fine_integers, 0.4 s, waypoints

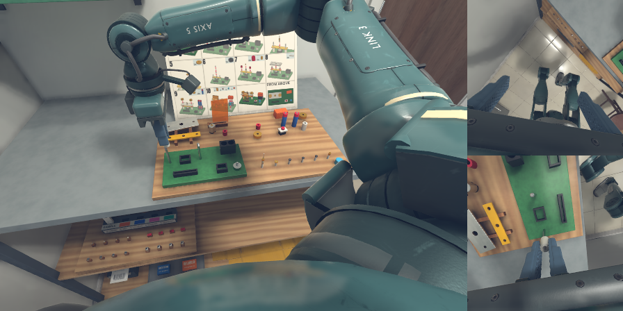R 479 -169 118, 0 0 -100, -86 50 0, 13. L 376 179 340, 0 0 -100, 0 -100 0, 110. Base. Head -40 46. Camera 91 -52 440, 53 -45 -72, -65 -76 0
47875,-16943,11776,15637,-27235,-38,1267,37595,17917,34025,31406,-13,14,11000,0,0,0,-7025,8000

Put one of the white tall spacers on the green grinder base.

47879,-16923,11423,15824,-27203,26,922,37582,17918,34027,31400,-11,9,11000,-12,-6,-3,-7020,7999
